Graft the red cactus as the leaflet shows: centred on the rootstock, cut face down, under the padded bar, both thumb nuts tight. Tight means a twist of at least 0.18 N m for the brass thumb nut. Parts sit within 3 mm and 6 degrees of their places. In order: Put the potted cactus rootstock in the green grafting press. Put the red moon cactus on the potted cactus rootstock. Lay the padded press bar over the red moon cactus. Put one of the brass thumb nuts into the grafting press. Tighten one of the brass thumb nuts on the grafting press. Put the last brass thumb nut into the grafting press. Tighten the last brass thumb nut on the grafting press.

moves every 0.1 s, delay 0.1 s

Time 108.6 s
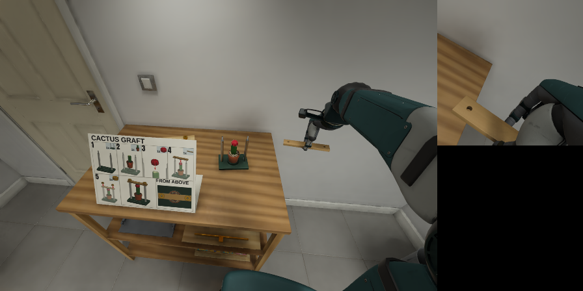C543 R576601363489599490537514592013t515528624i515566625m506545562e550533258 E514543

R448499532500488501500
R448500531502489501500
R448502530503490501500
R448504529504491501500
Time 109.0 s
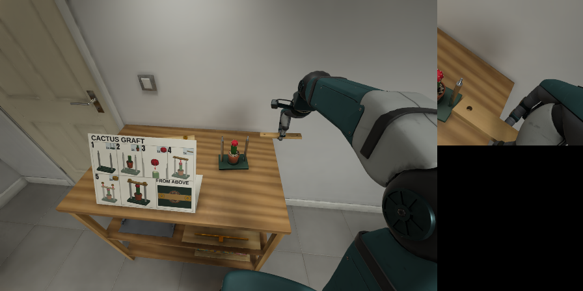C543 R555601377491598485519516597013t515528624i515566625m506545562e550535269 E514543

R449506529505491501500
R449509529505492501500
R451514528505493502500
R453519526505494502500
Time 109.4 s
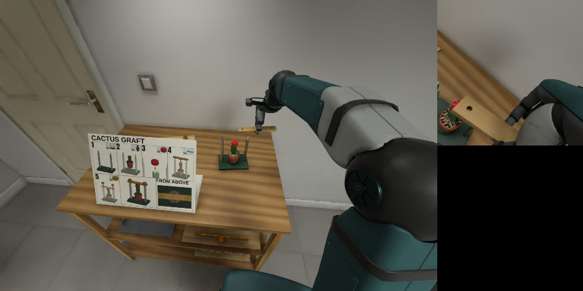C543 R535603390491599489506511599013t515528624i515566625m506545562e546538279 E514543

R461524521505496502500
R471527515504497502500
R484525509
R493520504
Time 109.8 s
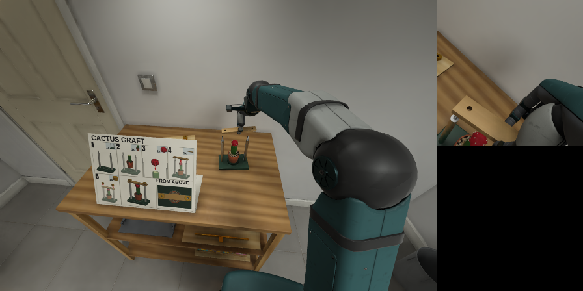C543 R521611398490599493500507600013t515528624i515566625m506545562e542541287 E514543

R498512500
hold
hold
R500500500
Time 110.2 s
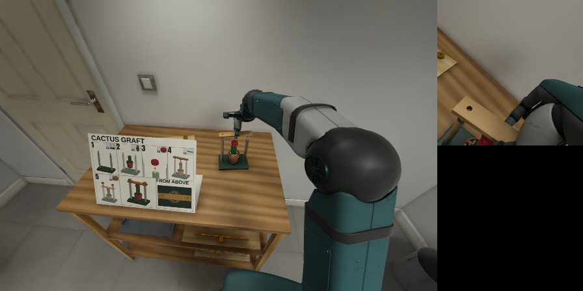C543 R518618399489599495499505600013t515528624i515566625m506545562e542542289 E514543

hold
R500503500500501501500
R500505500
R500506500
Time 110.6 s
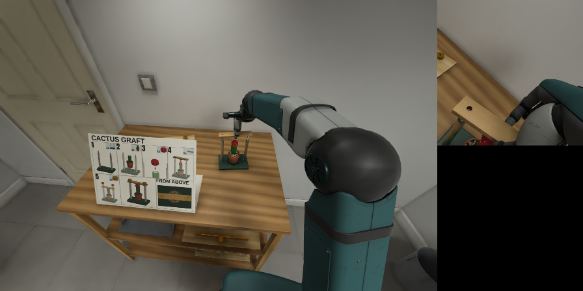C543 R518619400488599495500505600013t515528624i515566625m506545562e542542289 E514543

R500506500
R500506500
R501505500
R501503500
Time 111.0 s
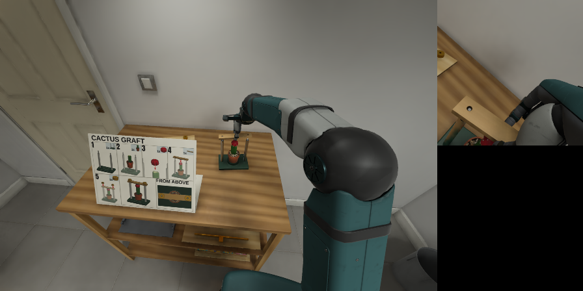C543 R518621400488599495500505600013t515528624i515566625m506545562e541543290 E514543

hold
hold
R500504500
R500508499
R500510500
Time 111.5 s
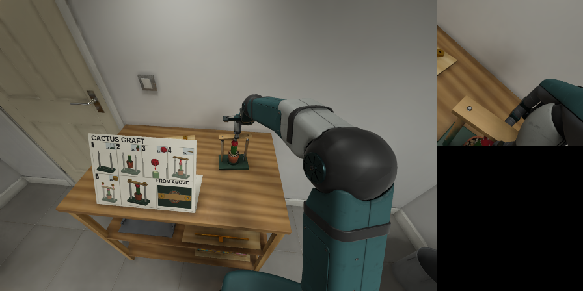C543 R518622400488599495500505600013t515528624i515566625m506545562e541543290 E514543

R500510500
hold
hold
hold
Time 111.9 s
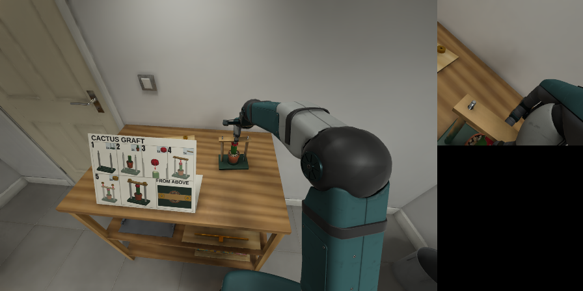C543 R518626399488599495500505600013t515528624i515566625m506545562e541544291 E514543

R500500500
Rt501508498i501493499
Rt500503500i500498500
Rt500499500i500501500
Rt500496500i500503500
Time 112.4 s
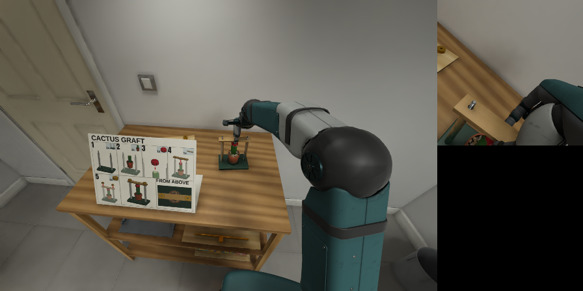C543 R518626399488599495500505600013t515528624i515567626m506545562e541544291 E514543

Rt500495500i500505500
Rt500494500i500506500m500499505
Rt500496500i500504500m500499506
Rm500500506
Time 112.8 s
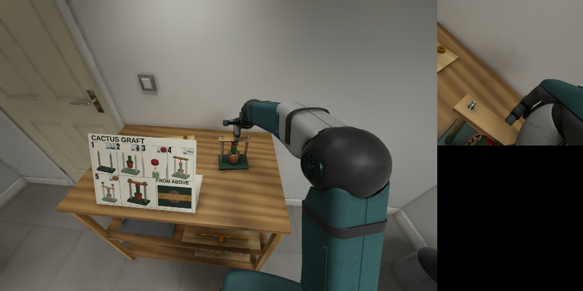C543 R518626399488599495500505600021t515522624i515572626m506544565e541544291 E514543

Rm500500506
Rm500500506
hold
hold
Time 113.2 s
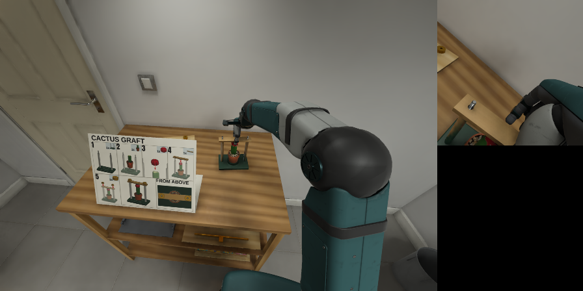C543 R518626399488599495500505600023t515521624i515573626m506543572e541544291 E514543

R500491500
R500482500
R498476501502502502500
R494476504503504504500
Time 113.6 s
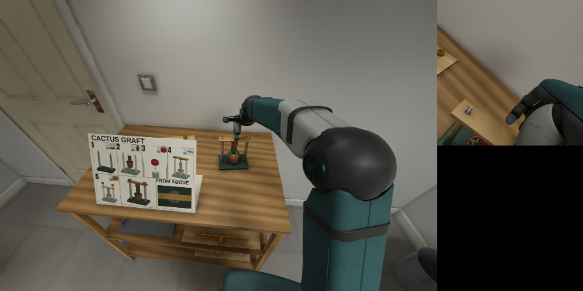C543 R518621400488599495500505600023t515520624i515574626m506544574e541543290 E514543

R483478510505507508500
R473484517508510513500
R465495523510511516500
R460506526510510517500
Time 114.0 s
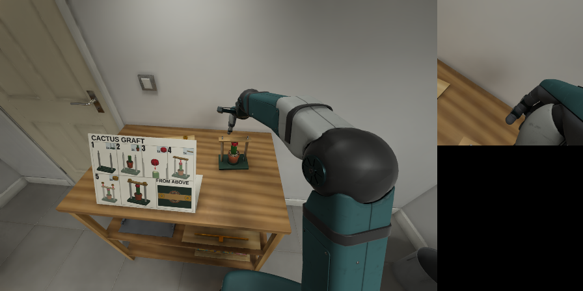C543 R509614405475597506511497599023t515520624i515574626m506544574e540542289 E514543

R459515528509508516500
R459521528508506515500
R460524528506505513500
R460527527505504513500
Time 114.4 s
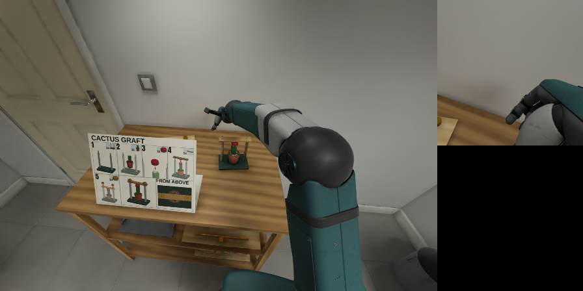C543 R492619417456587520523490597023t515520624i515574626m506544574e535548297 E514543

R461528527504503512500
R462529527503503512500
R462530527502503512500
R462531526502503512500
